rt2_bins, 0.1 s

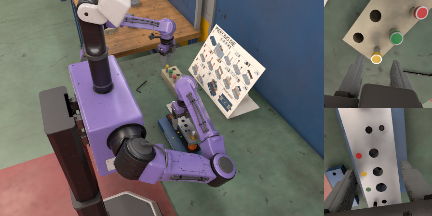R 356 16 125, 0 0 -100, 100 3 0, 72. L 459 457 116, 0 0 -100, -85 -52 0, 44. Base. Camera -37 -735 1077, 26 65 -71, 93 -37 -1

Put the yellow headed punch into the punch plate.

0 128 128 128 128 128 128 60 128 128 124 128 128 128 135 128 128 128
